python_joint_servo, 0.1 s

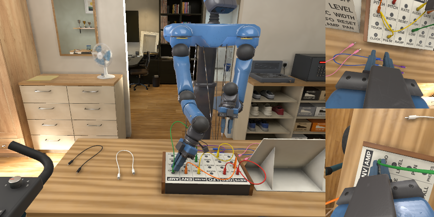R joints -5 43 50 -30 -84 74, 718 -266 889, 21 -48 -85, -92 -38 -1, 10. L joints -28 16 115 -5 -109 23, 516 6 970, 37 -11 -92, -6 -99 9, 24. Torso joints 667. Base. Camera 1521 -323 1469, -94 0 -35, -1 100 1
right.servo_j([-0.093, 0.759, 0.877, -0.519, -1.463, 1.286])
right.gripper.move(0.010)
left.servo_j([-0.481, 0.285, 2.004, -0.079, -1.896, 0.399])
left.gripper.move(0.024)
torso.move(0.667)
base.move(0.000, 0.000, 0.000)

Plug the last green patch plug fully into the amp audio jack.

right.servo_j([-0.087, 0.765, 0.809, -0.501, -1.424, 1.301])
right.gripper.move(0.000)
left.servo_j([-0.479, 0.293, 1.989, -0.077, -1.893, 0.398])
torso.move(0.666)
